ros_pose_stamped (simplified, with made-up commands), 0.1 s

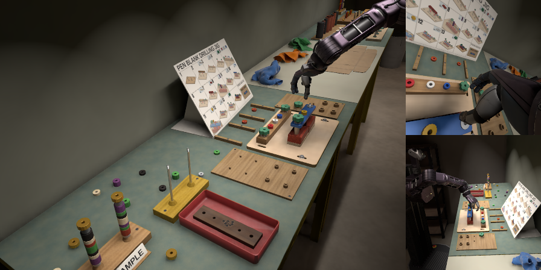R 548 -76 131, -1 0 -100, 94 -35 -1, 48, tips 12 9 105, 20 70 106, 6 69 105, -8 34 55, -18 33 49. Base. Camera -28 862 588, 67 -55 -51, -65 -76 -5
pose: {position: {x: 0.5485, y: -0.0764, z: 0.1315}, orientation: {x: -0.822, y: -0.570, z: 0.002, w: 0.004}}
gripper: {position: 0.0482}
thumb: {thumb_x: 0.0121, thumb_y: 0.0087, thumb_z: 0.1048}
index: {index_x: 0.0201, index_y: 0.0695, index_z: 0.1056}
middle: {middle_x: 0.0056, middle_y: 0.0694, middle_z: 0.1049}
ring: {ring_x: -0.0080, ring_y: 0.0342, ring_z: 0.0548}
little: {little_x: -0.0183, little_y: 0.0334, little_z: 0.0486}
base: {forward: 0.0000, left: 0.0000, turn_left: 0.000}

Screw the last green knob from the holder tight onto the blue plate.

pose: {position: {x: 0.5771, y: -0.1220, z: 0.1167}, orientation: {x: -0.772, y: -0.636, z: -0.001, w: 0.002}}
gripper: {position: 0.0484}
thumb: {thumb_x: 0.0124, thumb_y: 0.0080, thumb_z: 0.1048}
index: {index_x: 0.0202, index_y: 0.0695, index_z: 0.1056}
ring: {ring_x: -0.0080, ring_y: 0.0342, ring_z: 0.0554}
little: {little_x: -0.0181, little_y: 0.0333, little_z: 0.0491}
base: {forward: -0.0001, left: -0.0002, turn_left: 0.000}
